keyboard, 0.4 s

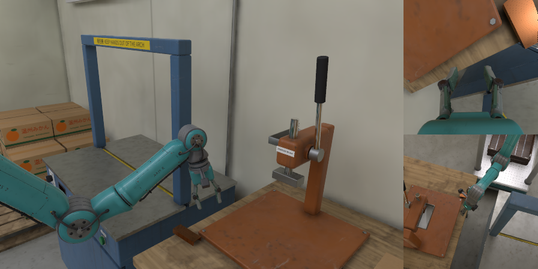R 31 540 852, 24 97 1, -95 24 -19, 56. Camera 602, 0 34 94, 100 -1 0

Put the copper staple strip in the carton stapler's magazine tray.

> a28 r13 s18 i15 e41 l1
